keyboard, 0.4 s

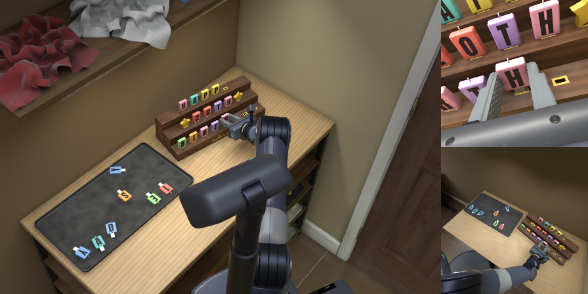R 75 1383 1382, -57 34 75, 79 0 61, 31. Base. Camera 1461, 3 74 67, 100 -4 0

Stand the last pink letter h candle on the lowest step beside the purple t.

> f8 x4
